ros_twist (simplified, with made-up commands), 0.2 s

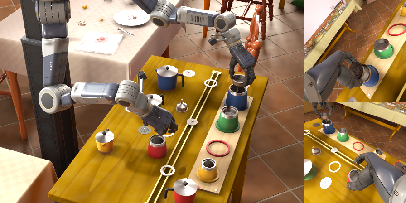R 465 -230 115, -23 38 -90, 96 21 -15, 71, tips 15 4 124, 24 89 125, 7 90 126, -10 40 66, -21 40 59. L 669 142 127, -1 0 -100, -90 44 1, 51, tips 15 -11 124, 24 -76 125, 6 -77 125, -10 -43 56, -22 -41 51. Base. Camera 908 -1452 1159, -29 76 -59, 93 36 0

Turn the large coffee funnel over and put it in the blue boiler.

right_twist: {linear: {x: 0.006, y: -0.035, z: -0.057}, angular: {x: -0.76, y: -0.55, z: 0.35}}
right_gripper: {position: 0.071}
right_thumb: {thumb_x: 0.000, thumb_y: 0.000, thumb_z: 0.000}
right_index: {index_x: 0.000, index_y: 0.000, index_z: 0.000}
right_middle: {middle_x: 0.000, middle_y: 0.000, middle_z: 0.000}
right_ring: {ring_x: 0.000, ring_y: 0.000, ring_z: 0.000}
right_little: {little_x: 0.000, little_y: 0.000, little_z: 0.000}
left_twist: {linear: {x: 0.000, y: 0.002, z: -0.046}, angular: {x: 0.01, y: -0.01, z: -0.01}}
left_gripper: {position: 0.036}
left_thumb: {thumb_x: 0.000, thumb_y: 0.000, thumb_z: 0.000}
left_index: {index_x: 0.000, index_y: 0.000, index_z: 0.000}
left_middle: {middle_x: 0.000, middle_y: 0.000, middle_z: 0.000}
left_ring: {ring_x: 0.000, ring_y: 0.000, ring_z: 0.000}
left_little: {little_x: 0.000, little_y: 0.000, little_z: 0.000}
cmd_vel: {linear: {x: 0.000, y: 0.000}, angular: {z: 0.00}}
